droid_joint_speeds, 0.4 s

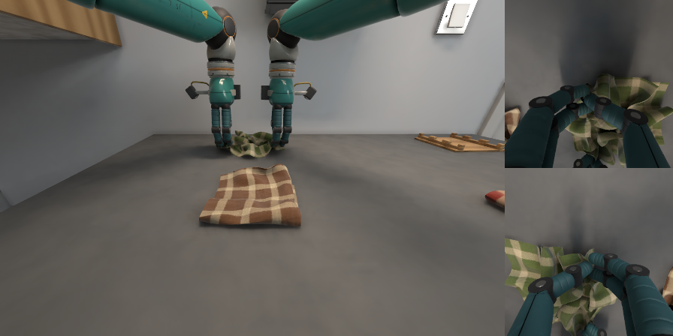R joints 109 28 -80 44 93 -84 -147, 650 -66 209, -1 1 -100, -100 -10 1, 0, tips 0 -4 141, 12 8 145, -12 7 144. L joints 111 30 -83 48 -84 83 38, 643 70 211, -1 0 -100, 100 -6 -1, 0, tips 0 3 141, 12 -8 145, -12 -1 142. Torso joints 405. Base. Head 0 25. Camera 191 0 344, 91 0 -42, 0 -100 0

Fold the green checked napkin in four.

[0.12, 0.13, -0.07, 0.14, 0.12, -0.06, 0.12, 1.00, 0.000, 0.000, 0.000, 0.000, 0.000, 0.000, 0.000, 0.000, 0.000, 0.09, 0.07, 0.03, 0.06, 0.02, 0.08, 0.02, 1.00, 0.000, 0.000, 0.000, 0.000, 0.002, -0.001, 0.000, 0.000, 0.000, -0.001, 0.000, 0.000, 0.000, 0.00, 0.00]
